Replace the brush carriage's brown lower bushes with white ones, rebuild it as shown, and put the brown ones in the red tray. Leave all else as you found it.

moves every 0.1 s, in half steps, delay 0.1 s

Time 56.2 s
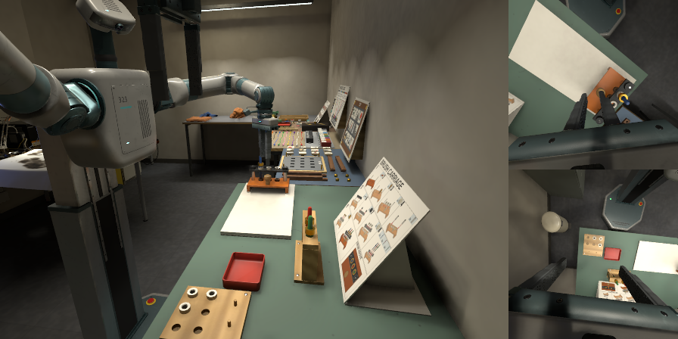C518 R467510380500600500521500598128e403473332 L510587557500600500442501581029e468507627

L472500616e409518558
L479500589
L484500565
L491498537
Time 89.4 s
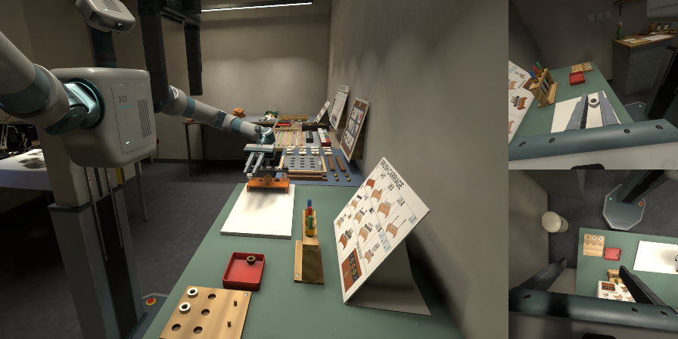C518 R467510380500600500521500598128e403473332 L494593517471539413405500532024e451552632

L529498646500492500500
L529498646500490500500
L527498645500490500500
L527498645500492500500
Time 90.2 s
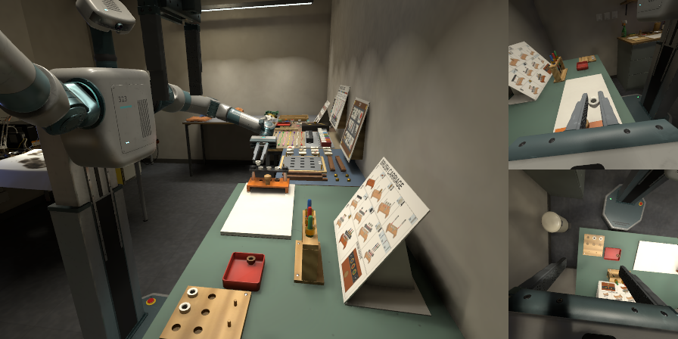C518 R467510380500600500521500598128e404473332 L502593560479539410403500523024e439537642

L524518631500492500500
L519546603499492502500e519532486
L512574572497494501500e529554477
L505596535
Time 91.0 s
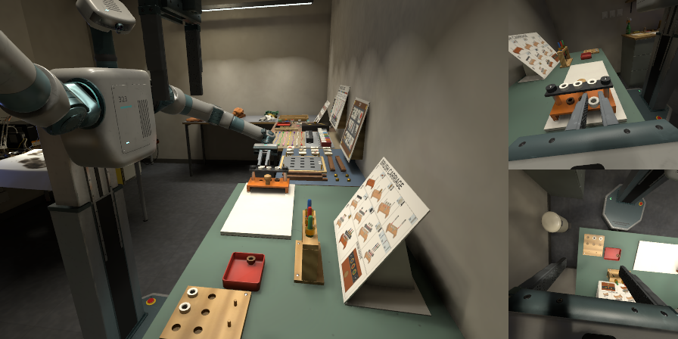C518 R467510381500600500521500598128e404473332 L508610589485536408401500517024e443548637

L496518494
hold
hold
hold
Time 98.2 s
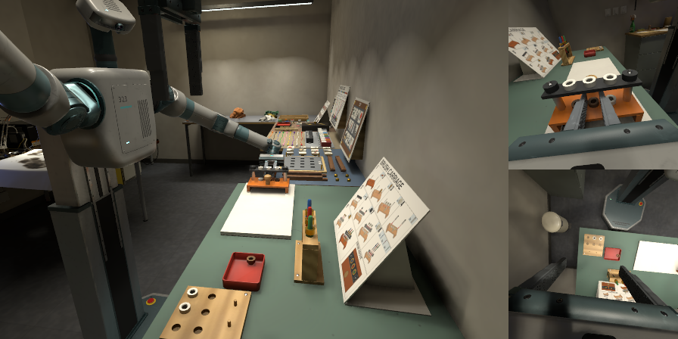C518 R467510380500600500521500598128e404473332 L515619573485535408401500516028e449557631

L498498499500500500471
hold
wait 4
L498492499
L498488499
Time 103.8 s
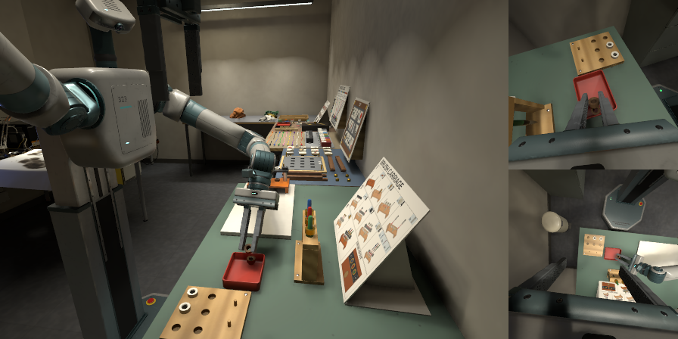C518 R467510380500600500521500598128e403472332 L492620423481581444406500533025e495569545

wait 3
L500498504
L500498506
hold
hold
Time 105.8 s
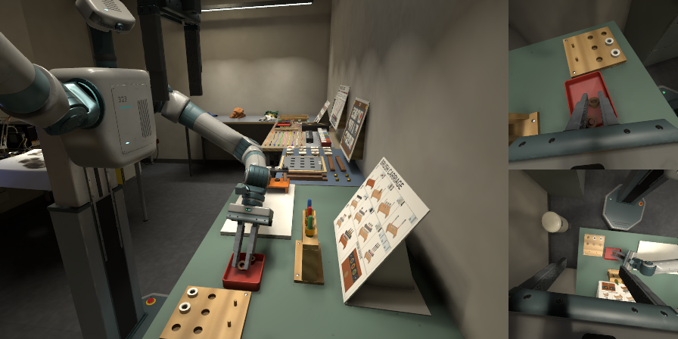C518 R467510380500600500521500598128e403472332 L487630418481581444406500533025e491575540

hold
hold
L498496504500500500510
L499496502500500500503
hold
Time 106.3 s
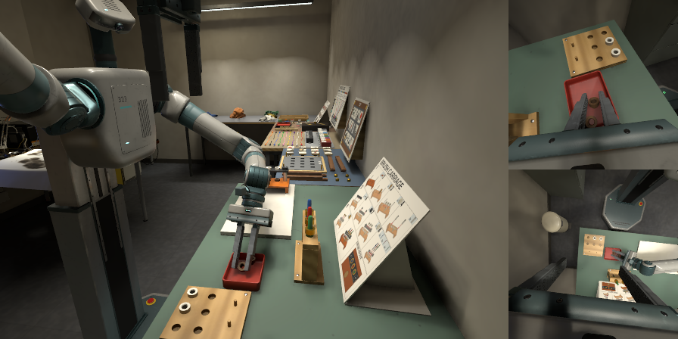C518 R467510380500600500521500598128e403472332 L487630418481581444406500533027e491575540

L499498502
hold
hold
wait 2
L500474506e512482503
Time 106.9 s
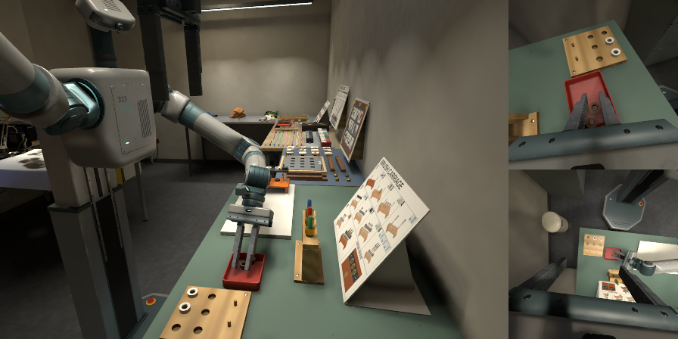C518 R467510380500600500521500598128e403472332 L487630418481581444406500533028e491575540

L499450508500500500508
L493428506495502502500
L484424498491504505500
L469440485486504507500
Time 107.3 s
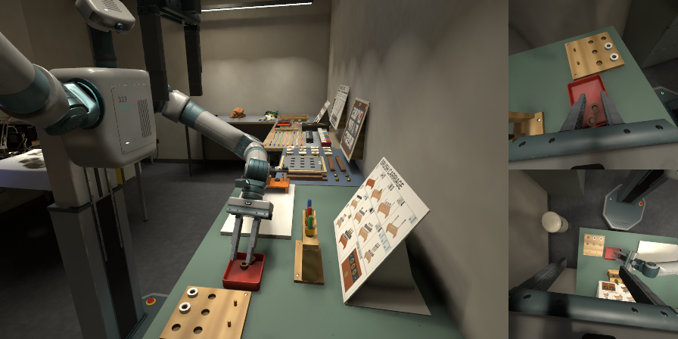C518 R467511380500600500521500598128e403472332 L487623418480580444406500534036e493572541

L455460473481506510500
L437482457473508513500
L423494445465512516500
L415502439458514519500
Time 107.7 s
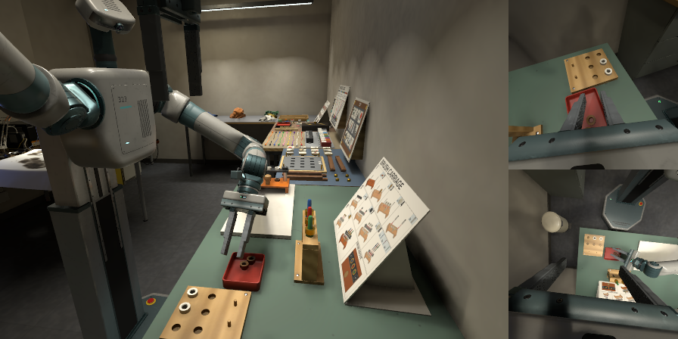C518 R467510380500600500521500598128e403472332 L480617413474573436407499537036e492574541

L413506439455514521500e438580488
L416512442455514521500e431582485
L421516444455512521500e425582478
L435516454461510516500
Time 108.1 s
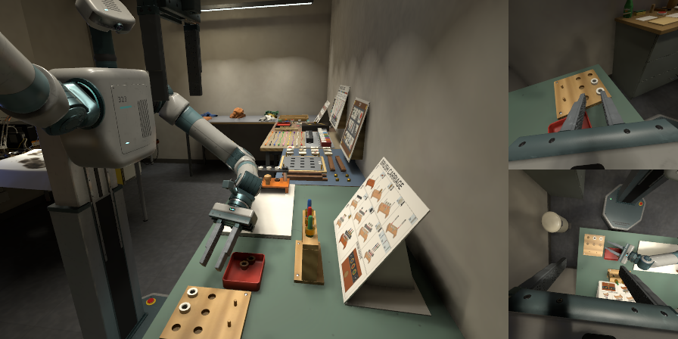C518 R467510380500600500521500598128e403472332 L467619403461553424411499545036e483586539

L451514467469508513500
L469506481479506509500
L484502491
hold
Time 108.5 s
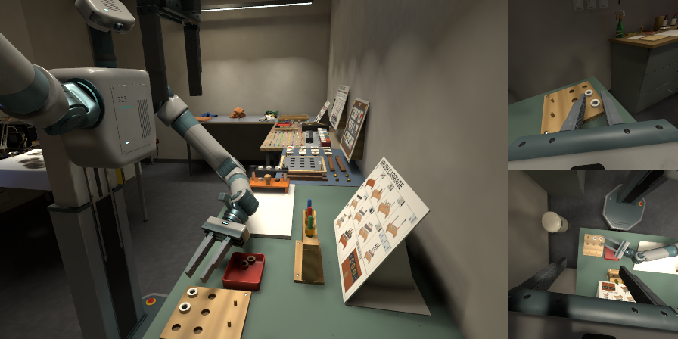C518 R467510380500600500521500598128e404472332 L459621398454537419413500549036e473596536

hold
L497498501
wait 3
L493508495
L490518487
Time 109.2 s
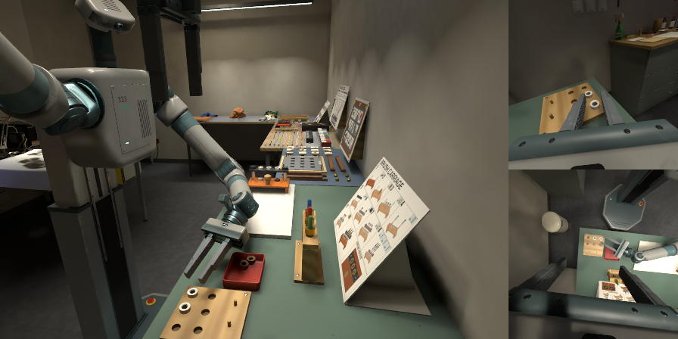C518 R467510380500600500521500598128e404472332 L459621397454535419413500549036e472597535

L486528481
L486532481
L491530485
L493526491
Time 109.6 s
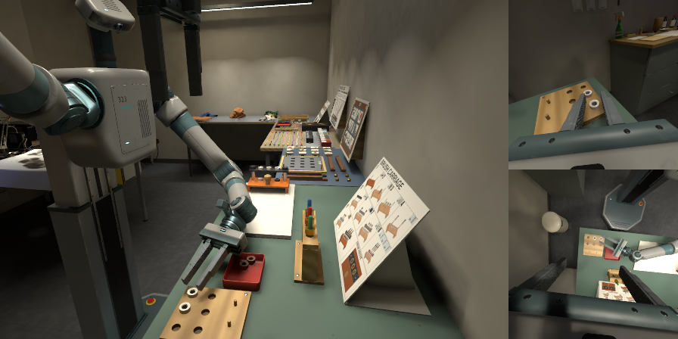C518 R467510380500600500521500598128e404472332 L458625395454535419413500550036e470598533

L495516496
hold
hold
hold
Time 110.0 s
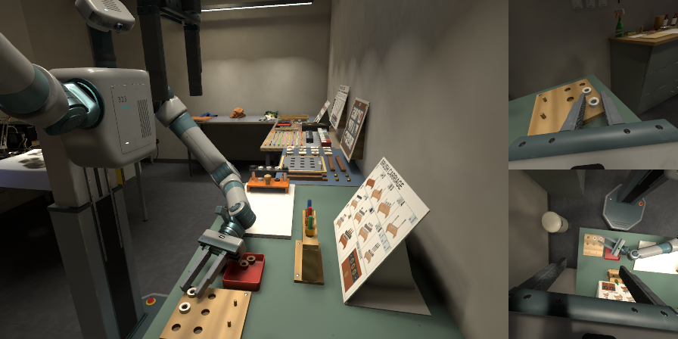C518 R467510380500600500521500598128e404472332 L457628393454535419413500550036e468600531

L499498502500500500464
hold
hold
hold
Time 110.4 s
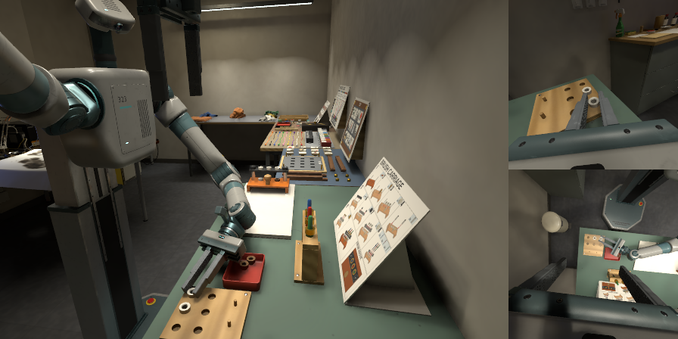C518 R467510380500600500521500598128e404472332 L457628393454535419413500550024e468600531

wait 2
L498476504
L500454506
L504430521
L509418542501500498500
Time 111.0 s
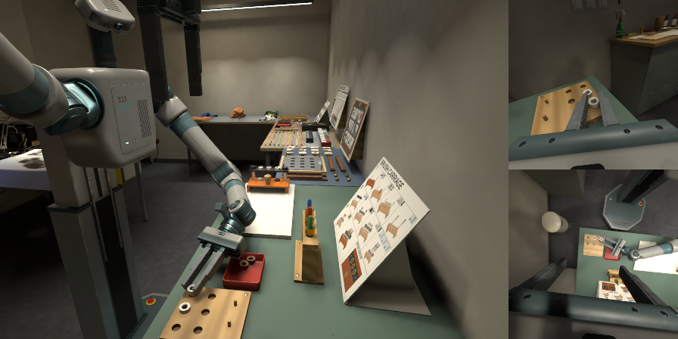C518 R467510380500600500521500598128e404472332 L457625393454536419413500549024e469599531

L520412573
L527414597503500499500e549460591
L533418615e546458605
L535420622
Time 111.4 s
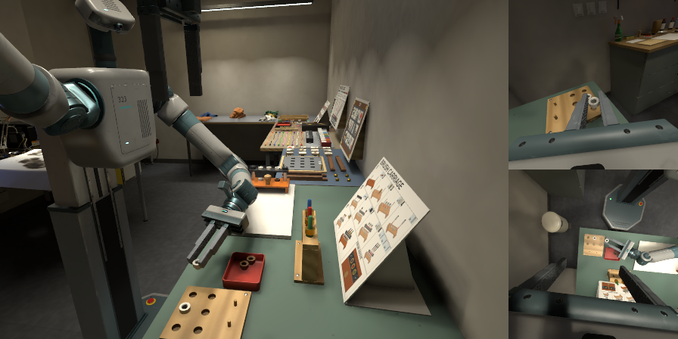C518 R467511380500600500521500598128e404472332 L460612404455537419413500549024e475594541

L537426627503502499500
L535432631503500499500
L538440634
L539448637500498500500
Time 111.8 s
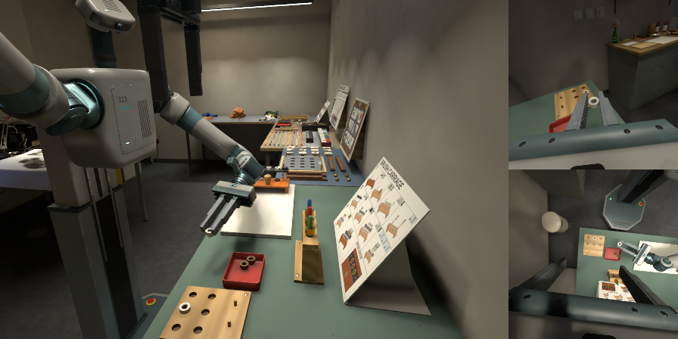C518 R467510380500600500521500598128e403473332 L466600424456539419412500548024e481587559

L540458640500498500500
L542468642500496500500
L543478643500494500500
L543486643500492500500
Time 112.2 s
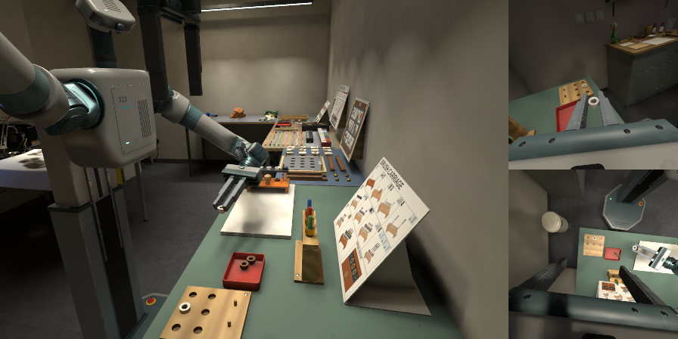C518 R467510380500600500521500598128e403473332 L473594446458539418411500546024e479581579

L543492645500492500500
L543496645500492500500
L545496644500492500500
L545498644500492500500
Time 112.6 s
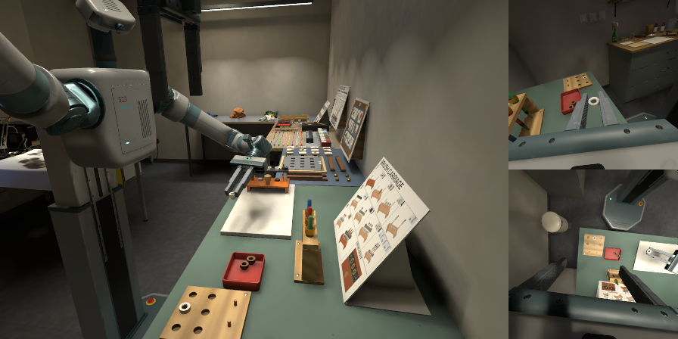C518 R467510380500600500521500598128e403473332 L480593469462539416409500542024e471575600

L545498644499492502500
L543498643499492502500
L543500643500492500500
L543500643500492500500
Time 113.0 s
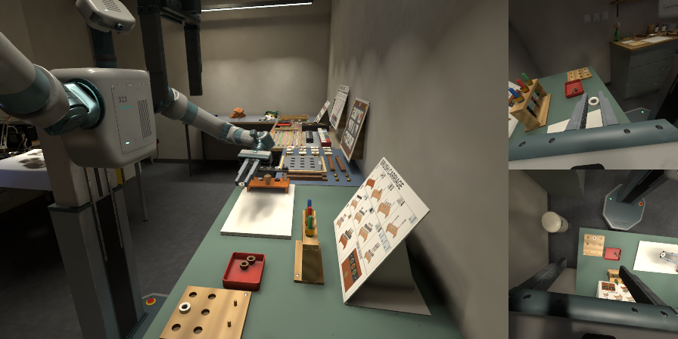C518 R467510380500600500521500598128e403473332 L487593491466539415407500537024e461568616

L545498644500492500500e449444568
L546498642500492500500e454442561
L545498644500492500500
L544498641500492500500
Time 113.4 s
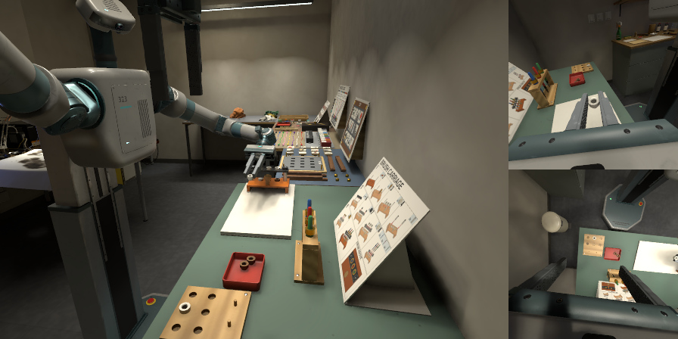C518 R467510380500600500521500598128e403473332 L494593514470539413406500533024e452559628

L543498643500490500500
L544498641500490500500
L543498643500490500500
L543500643500492500500
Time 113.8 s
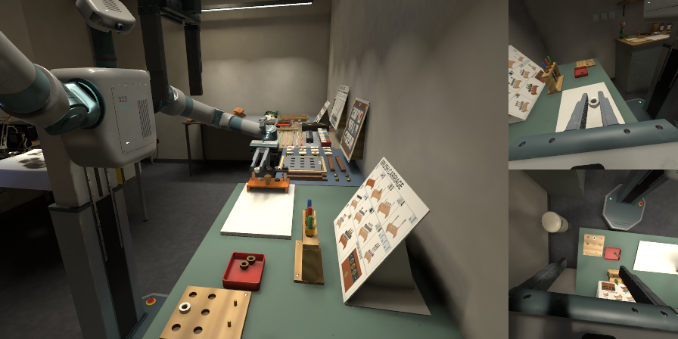C518 R467510380500600500521500598128e404473332 L501593537474539411404500528024e445551635

L544500641500492500500
L544500641500492500500
L544498641500492500500
L544500641503492499500
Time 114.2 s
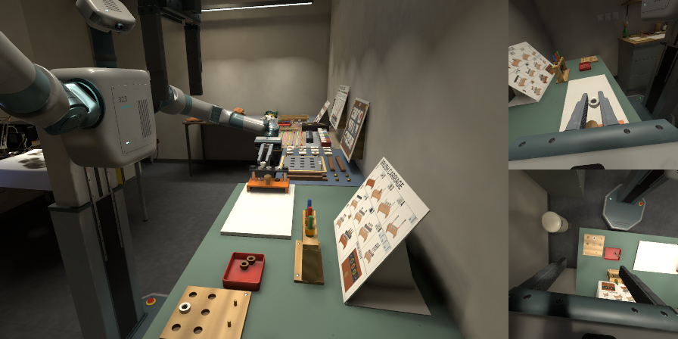C518 R467510380500600500521500598128e404473332 L508593559479538410403500523024e442546638

L543506638503492499500
L539518628500492500500
L532546602e536534469
L523574570497494501500
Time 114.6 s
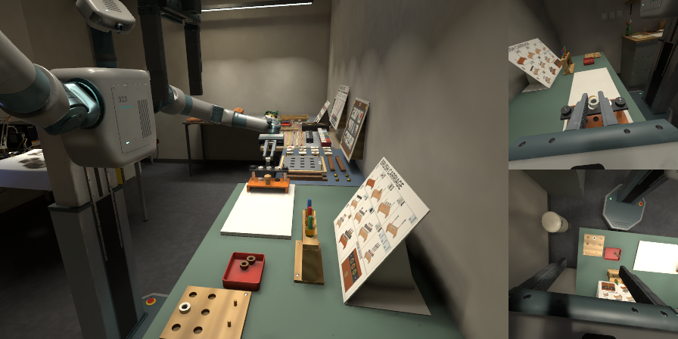C518 R467510381500600500521500598128e404473332 L515594581483538409402501519024e444546638

L512596533497496501500
L503602508497498501500
L499588493497500501500
L496568490
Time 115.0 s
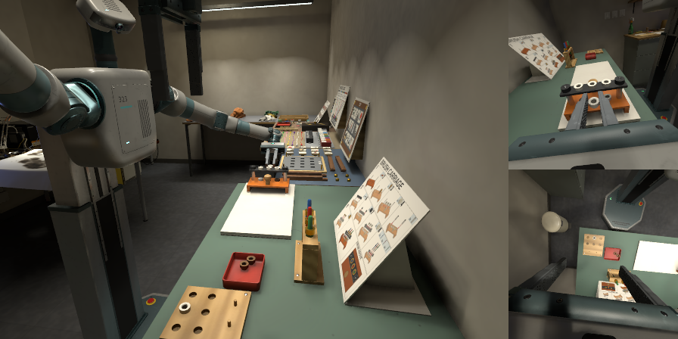C518 R467510381500600500521500598128e404473332 L518608588485536408401501516024e449554632

L497540492
hold
L497506497
hold
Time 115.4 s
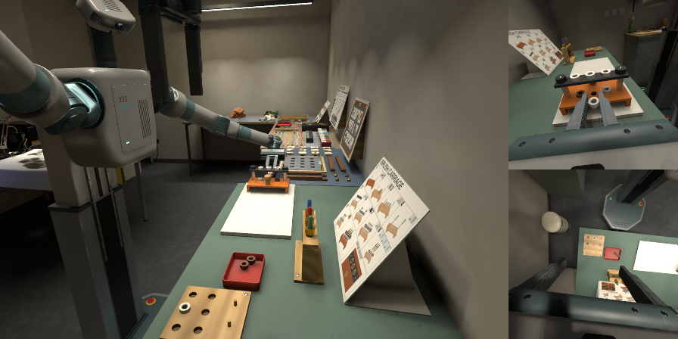C518 R467510381500600500521500598128e404473332 L517615587484536408401500517024e451560628

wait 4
L497498497
hold
L495498496
hold
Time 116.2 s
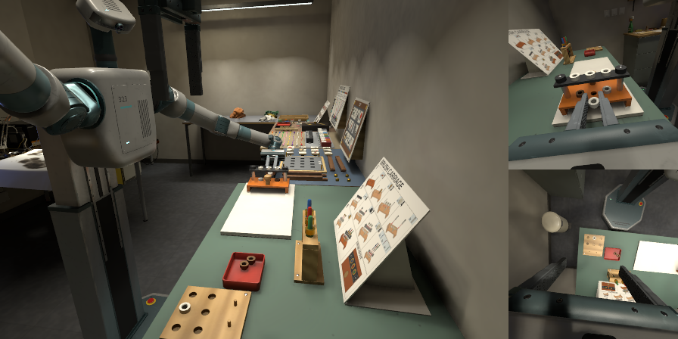C518 R467510380500600500521500598128e403473332 L517616586484536408401500517024e451560628

hold
hold
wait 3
L496498483
L494498467
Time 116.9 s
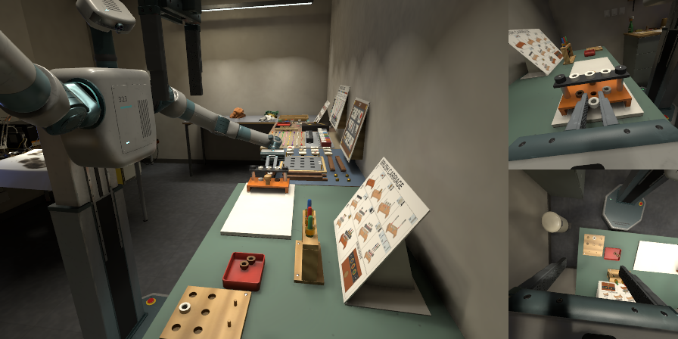C518 R467510381500600500521500598128e404473332 L517616586484536408401500517024e451560628

L490498455
L489498452
L488498454
L491498459
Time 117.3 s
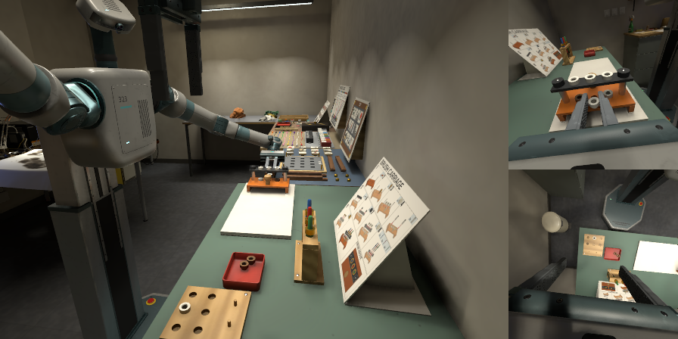C518 R467510381500600500521500598128e404473332 L516616581484536408401500517024e449560629

L491496464
L493496469
L494498478
hold
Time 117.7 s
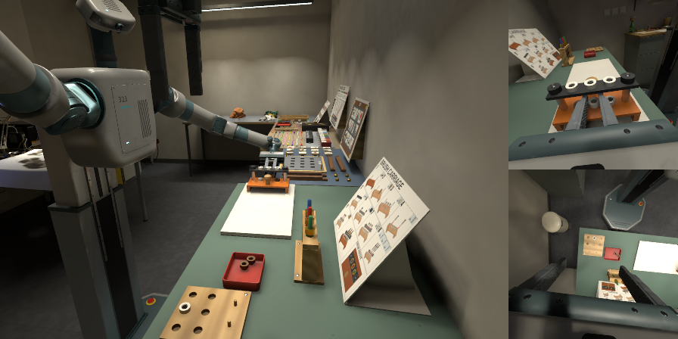C518 R467510380500600500521500598128e404473332 L515616575484536408401500517024e447560631

L498502495
L497504497
L498508499
L498508499
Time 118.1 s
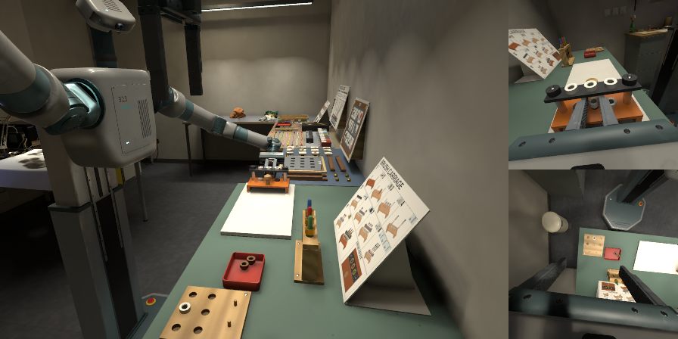C518 R467510380500600500521500598128e404473332 L515616573484536408401500517024e447560630

hold
L498502499
hold
hold
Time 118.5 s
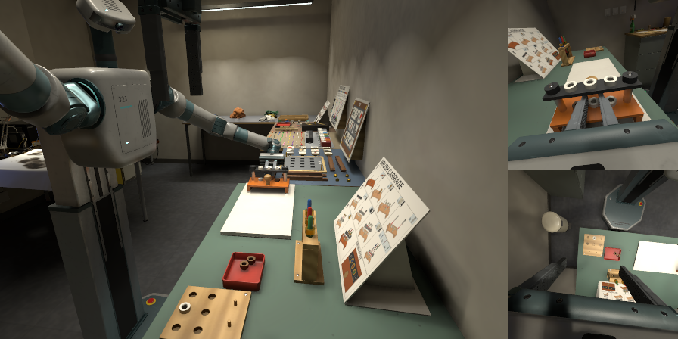C518 R467510380500600500521500598128e404473332 L515618573484536408401500517024e447561630

hold
L498502499
L498504499
hold
L496502498500500500510
L496500498500500500504
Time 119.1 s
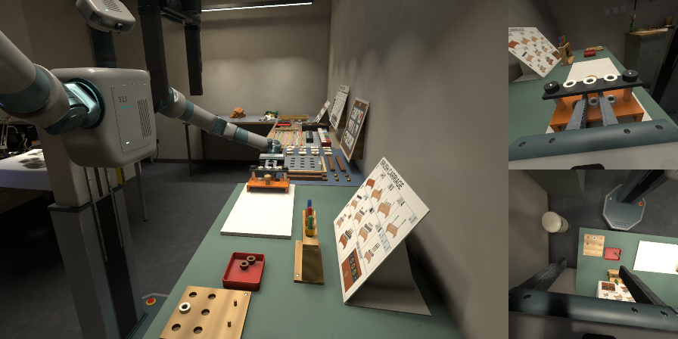C518 R467510380500600500521500598128e404473332 L515619573484536408401500517024e447562630

hold
hold
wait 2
L502496512
L505494526
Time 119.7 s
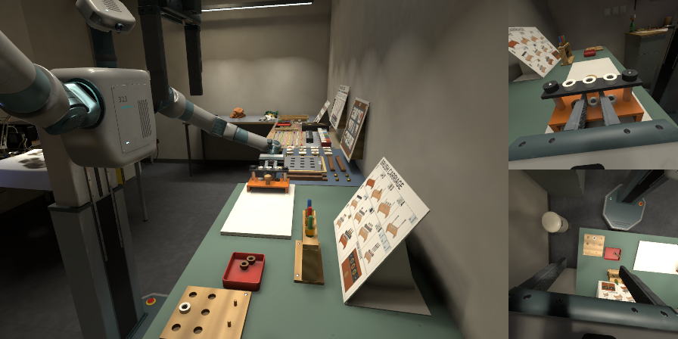C518 R467510380500600500521500598128e404473332 L515619573484536408401500517028e447562629

L511492543
L517492548
L534492538
L548494520
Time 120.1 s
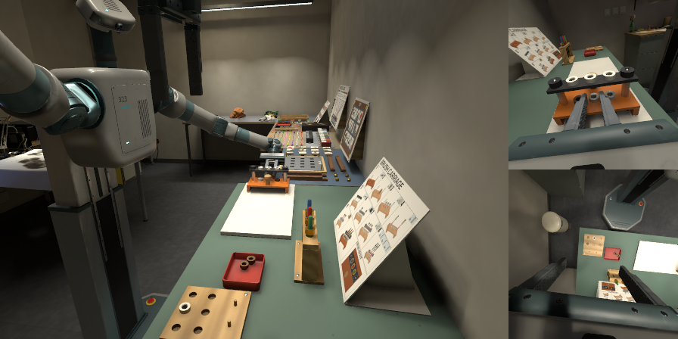C518 R467510380500600500521500598128e404473332 L517618579484535408401500517028e449562628

L552496504
L545498495
L529496492
hold
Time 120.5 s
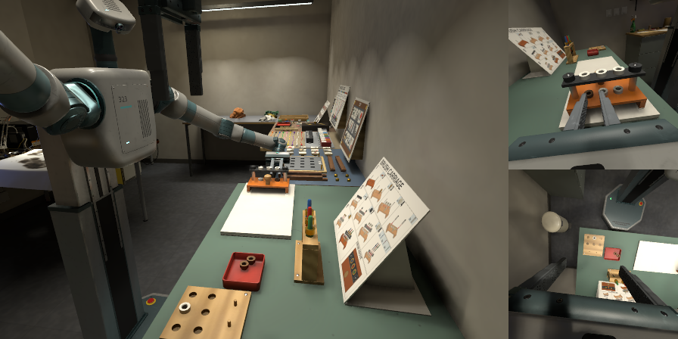C518 R467510380500600500521500598128e404473332 L524618581484535408401500517028e458564621

hold
hold
hold
L498498499
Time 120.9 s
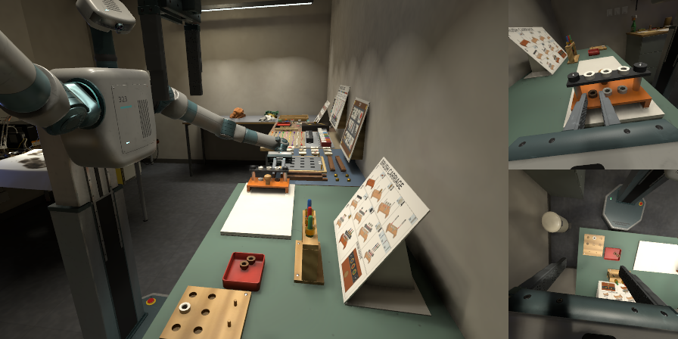C518 R467510381500600500521500598128e403473332 L526618581484536408401500517028e460564620

L499500497
L495502485e499498502
L492504471
L492504462
L491502459
